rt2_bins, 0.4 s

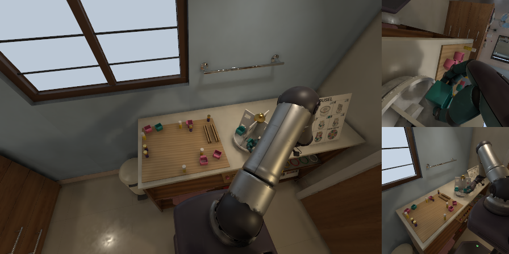R 398 -297 100, 75 27 -61, -48 85 -21, 41, tips 15 18 124, 24 75 125, 6 73 125, -10 42 56, -22 41 51. Base. Head -11 52. Camera 16 136 852, 60 -12 -79, -20 -98 0

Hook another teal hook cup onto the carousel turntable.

0 128 130 128 128 128 128 185 128 128 128 128 128 128 128 128 128 128 128 128 128 128 128 128 128 128 128 128
